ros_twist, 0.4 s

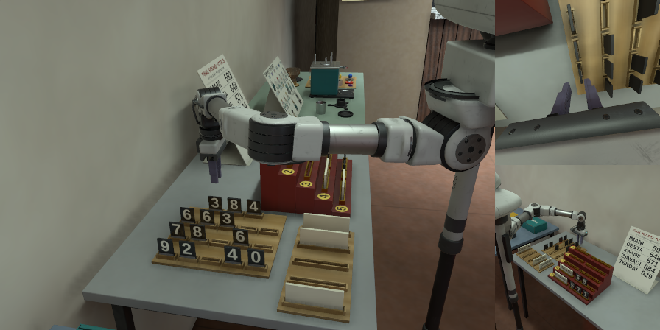R 749 -291 128, 0 0 -100, 17 98 0, 26. Base. Camera 627 780 664, 3 -90 -43, -100 -1 -4

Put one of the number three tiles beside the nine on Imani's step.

twist: {linear: {x: 0.014, y: 0.011, z: -0.076}, angular: {x: 0.00, y: -0.01, z: -0.08}}
gripper: {position: 0.026}
cmd_vel: {linear: {x: 0.000, y: 0.000}, angular: {z: 0.000}}
